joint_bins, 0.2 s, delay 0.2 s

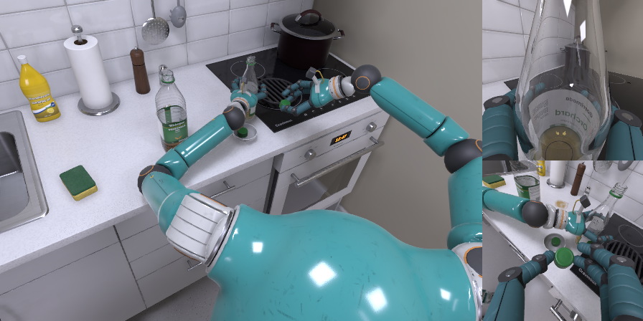R joints 100 37 -56 84 97 -53 61, 558 137 178, 18 78 -60, 97 -5 22, 30, tips 0 -20 145, 12 30 147, -12 23 147. L joints 52 48 -25 94 -3 -38 147, 735 271 103, 99 -6 -9, -6 -100 0, 62, tips 0 40 146, 12 -39 146, -12 -39 146. Torso joints 445. Camera -249 137 736, 69 10 -72, 21 -97 7

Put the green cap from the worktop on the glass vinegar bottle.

128 128 128 128 128 128 128 30 128 128 128 128 128 128 128 128 128 128 128 128 128 128 128 128 97 128 126 128 128 130 128 128 130 128 128
